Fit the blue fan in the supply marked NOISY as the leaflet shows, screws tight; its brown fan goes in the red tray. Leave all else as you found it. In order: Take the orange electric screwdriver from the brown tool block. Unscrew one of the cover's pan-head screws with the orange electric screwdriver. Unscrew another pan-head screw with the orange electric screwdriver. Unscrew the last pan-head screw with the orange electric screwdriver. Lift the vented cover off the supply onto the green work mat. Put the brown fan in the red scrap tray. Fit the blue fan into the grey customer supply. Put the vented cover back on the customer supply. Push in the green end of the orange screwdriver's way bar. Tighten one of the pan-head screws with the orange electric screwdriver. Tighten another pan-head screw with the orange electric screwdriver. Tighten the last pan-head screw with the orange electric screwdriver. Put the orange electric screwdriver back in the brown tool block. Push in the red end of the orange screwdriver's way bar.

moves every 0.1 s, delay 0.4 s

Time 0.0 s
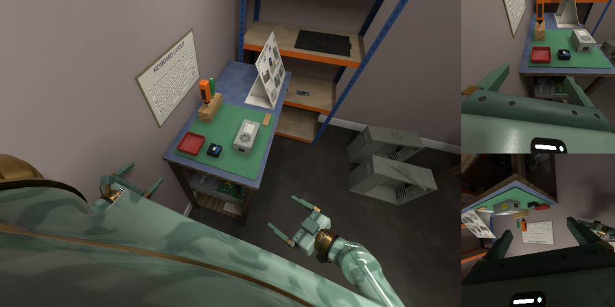C556 R543645293440543568429511430110e593604188 L427643327529539588590521461110e428598213

hold
B501499502
B502495507
B504490513
B507485519
B510481526
B513476533
B515471539
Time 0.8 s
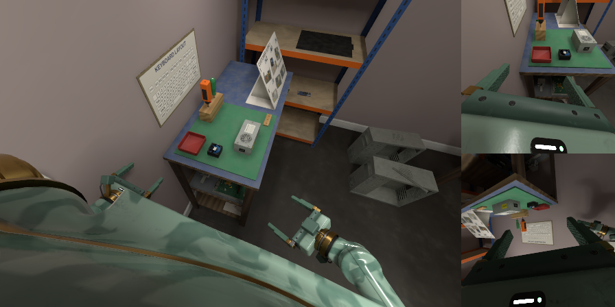C556 R543645293440543568429511430110e593604188 L427643327529539587590521461110e428598213

B517467545
B519463550
B522459555
B524456560
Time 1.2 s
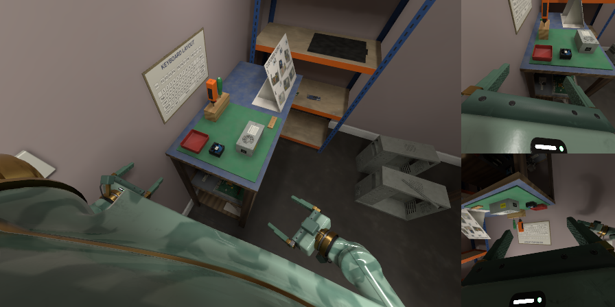C556 R543645293440543568429511430110e591604187 L427643327529539588590521461110e427598214

B525453565
B527450569
B529448572
B531445575
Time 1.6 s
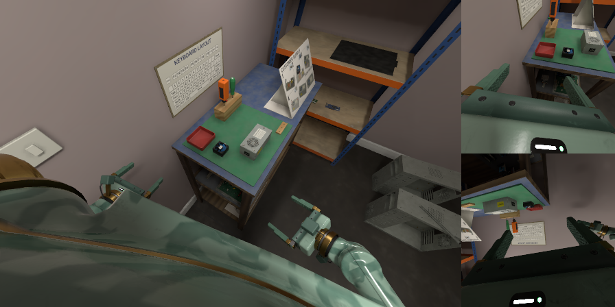C556 R543645293440543568429511430110e594604188 L427643327529539588590521461110e429598213

B532443578
B533441582
B533440583
B534440583
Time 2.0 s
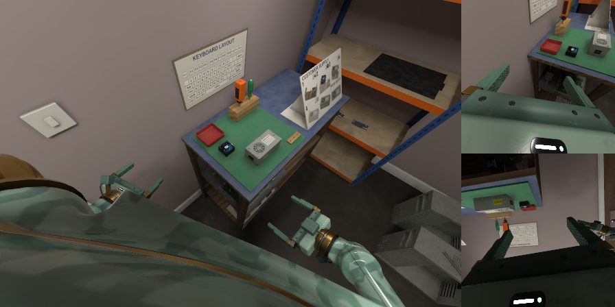C556 R543645294440543568429511430110e594604189 L427643327529538588590521461110e429598213

B535439584
B534439584
B534439584
B534440583
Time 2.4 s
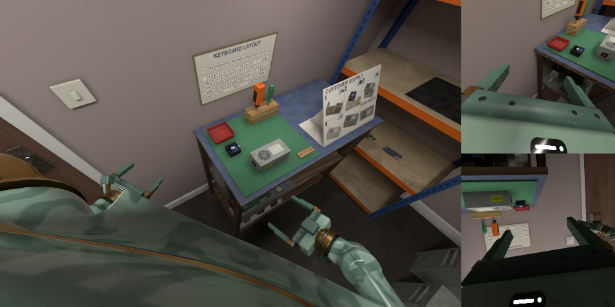C556 R543645294440543568429511430110e594604189 L427643327529538588590521461110e429598214

B534441582
B533442580
B531445576
B529446574
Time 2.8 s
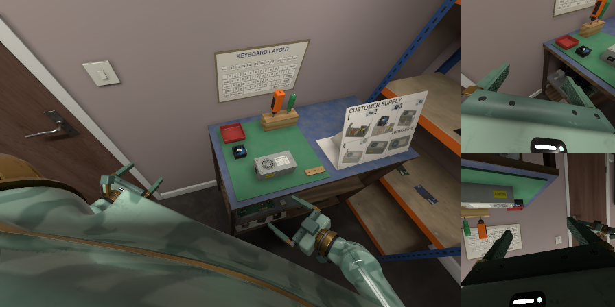C556 R543645294440543568429511430110e593604189 L427643327529538588590521461110e428598214

B528448571
B526452566
B525454562
B523458557
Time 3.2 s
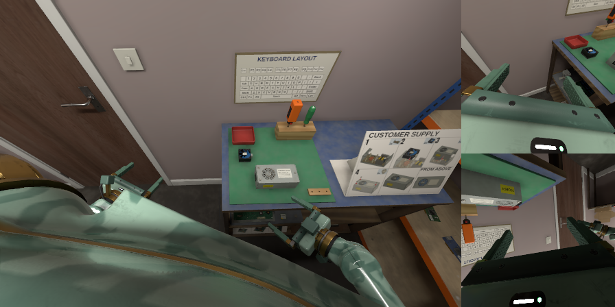C556 R543645293440543568429511430110e593604188 L427643327529539588590521461110e428598213

B520462553
B518465547
B516469541
B513474535
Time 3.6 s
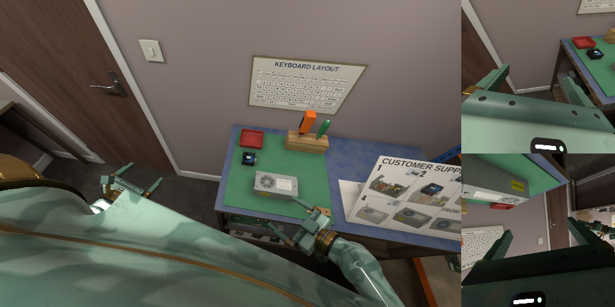C556 R542645293440543568429511430110e593604188 L427643327529539588590521461110e428598213

B511479529
B508484522
B505489515
B503493509
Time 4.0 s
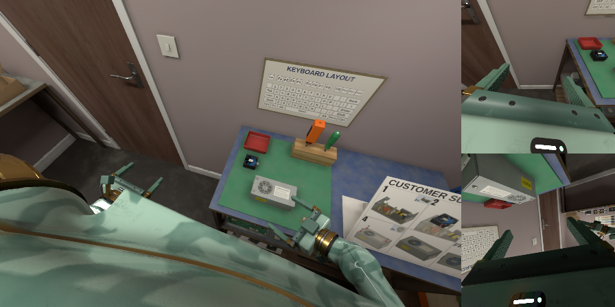C556 R542645293440543568429511430110e593604188 L427643327529539588590521461110e428598213

hold
hold
hold
hold
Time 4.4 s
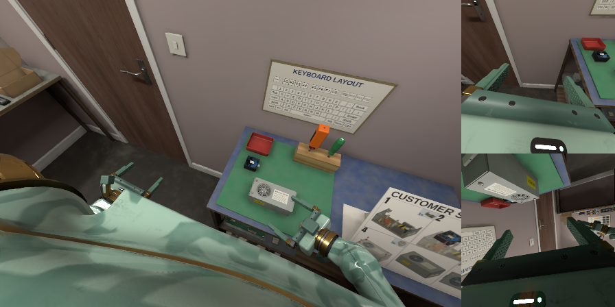C556 R543645293440543568429511430110e593604188 L427643327529539588590521461110e428598213

L503499503501501502500
L507498508502503505500
L513497514504505509500e498506509
L519496520507508513500e496508513
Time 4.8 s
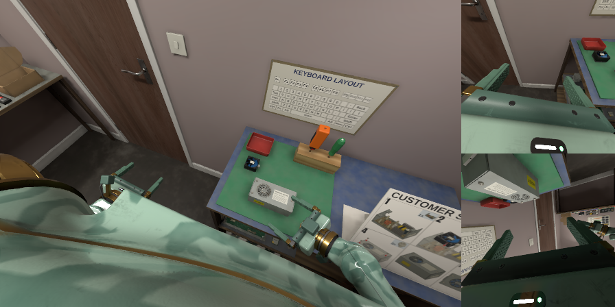C556 R543645293440543568429511430110e594604188 L427643327529539588590521461110e429598213

L524493526510510518500e496510518
L529488531512512522500e496511522
L534482535516513526500e496512526
L540476539520514531500e495513531
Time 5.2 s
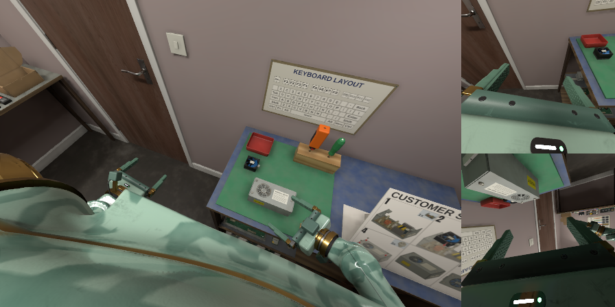C556 R543645293440543568429511430110e593604188 L432642333531537588583535456110e428601217

L544469540524515535500e495514535
L548460540529515538500e495513539
L553450538534514541500e494510543
L556442532538513542500
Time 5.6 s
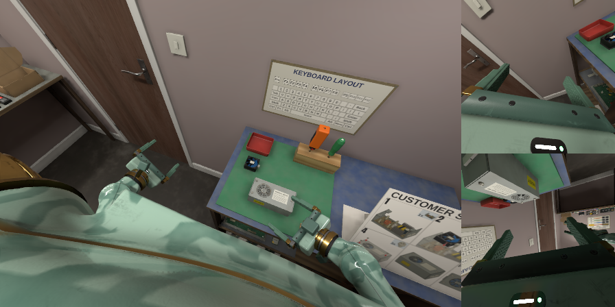C556 R543645293440543568429511430110e593604188 L447635349535529589552573456110e426606228

L560433525544512544500
L562427515549510546500
L564424503554507545500
L564425489559505543500
